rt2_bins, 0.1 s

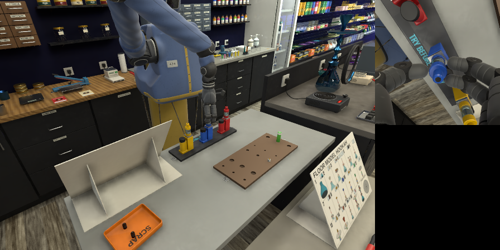R 541 -28 134, 0 0 -100, 94 -34 0, 27, tips 0 -26 159, 15 24 160, -15 24 160. Base. Camera 1379 -538 640, -80 37 -48, 44 89 -5

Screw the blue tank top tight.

0 128 129 128 128 128 142 225 128 130 128 128 126 128 128 126 128 128 128 128
